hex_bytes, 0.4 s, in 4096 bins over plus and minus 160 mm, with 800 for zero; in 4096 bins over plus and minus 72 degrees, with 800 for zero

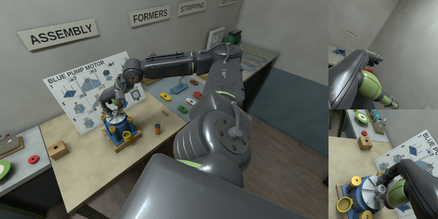R -214 439 416, -3 100 -2, -100 -3 9, 12, tips 14 28 124, 24 53 125, 6 57 124, -11 43 56, -22 41 51. L -516 18 -209, -75 16 64, 66 29 70, 96, tips 15 12 123, 21 -106 124, 4 -106 125, -13 -107 122, -28 -104 102. Base. Head -65 45. Camera 1430, 0 71 70, 100 0 0

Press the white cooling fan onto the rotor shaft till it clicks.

8057FF8307FE7FD800FFF7F28197F38008008007F57CD7DD8008008008008008007FF7FD7FB800800800000800800800800800800800800800800800800800800800800800800800800
